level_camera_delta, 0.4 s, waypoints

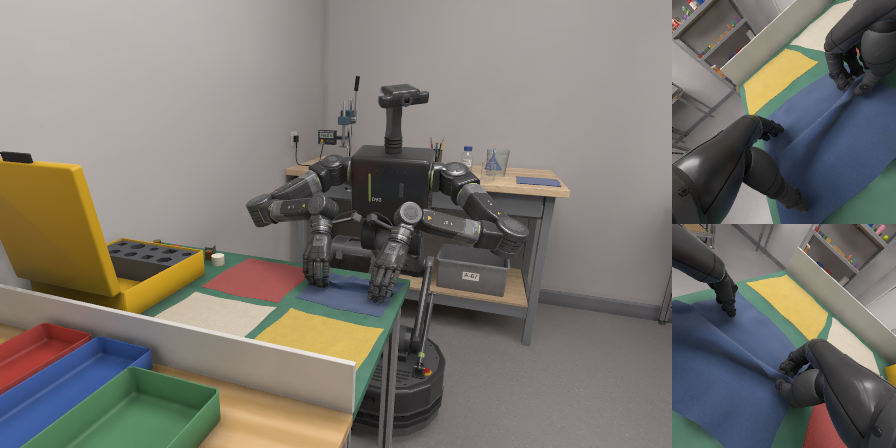R -22 509 1116, 7 100 -4, -17 -3 -98, 1, tips 16 44 122, 21 58 125, 5 60 124, -13 56 122, -27 57 109. L 134 510 1077, -8 100 0, 47 4 88, 96, tips 15 13 123, 22 -105 124, 4 -106 125, -13 -107 122, -28 -105 102. Base. Camera 1307, 1 29 96, 100 -2 0

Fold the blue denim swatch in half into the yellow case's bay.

R500500500500500500499t501512495i499489496m500498499r500500500l500500500 L499498496502500499497t500494502i500505501m500504500r500506500l500503502 B500500500
